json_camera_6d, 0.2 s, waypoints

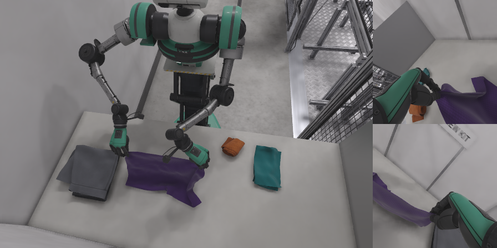R -294 147 1025, 6 76 65, -9 65 -75, 0, tips 15 44 124, 22 53 126, 3 48 126, -12 47 122, -28 49 110. L 65 194 963, 17 53 83, -84 -36 40, 0, tips 14 -40 125, 22 -51 126, 9 -53 127, -13 -48 121, -28 -49 109. Base. Camera 1950, -8 -49 -87
{"right": {"position": [-0.294, 0.147, 1.025], "rotation": [0.994, 0.011, -0.107, -0.088, 0.650, -0.755], "gripper": 0.000, "thumb": [0.015, 0.044, 0.124], "index": [0.022, 0.053, 0.126], "middle": [0.003, 0.048, 0.126], "ring": [-0.012, 0.047, 0.122], "little": [-0.028, 0.049, 0.110]}, "left": {"position": [0.065, 0.194, 0.963], "rotation": [-0.510, 0.768, -0.386, -0.843, -0.358, 0.400], "gripper": 0.000, "thumb": [0.014, -0.040, 0.125], "index": [0.022, -0.051, 0.126], "middle": [0.009, -0.053, 0.127], "ring": [-0.013, -0.048, 0.121], "little": [-0.028, -0.049, 0.109]}, "base": [0.000, 0.000, 0.000]}

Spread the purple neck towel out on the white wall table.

{"right": {"position": [-0.290, 0.136, 1.044], "rotation": [0.994, 0.011, -0.105, -0.087, 0.645, -0.759], "gripper": 0.000, "thumb": [0.020, 0.080, 0.102], "index": [0.019, 0.028, 0.114], "middle": [0.005, 0.036, 0.119], "ring": [-0.012, 0.047, 0.122], "little": [-0.028, 0.050, 0.109]}, "left": {"position": [0.070, 0.183, 0.983], "rotation": [-0.462, 0.793, -0.397, -0.871, -0.323, 0.370], "gripper": 0.000, "thumb": [0.020, -0.081, 0.102], "index": [0.018, -0.026, 0.113], "middle": [0.005, -0.038, 0.119], "ring": [-0.013, -0.047, 0.121], "little": [-0.027, -0.049, 0.109]}, "base": [0.000, 0.000, 0.000]}
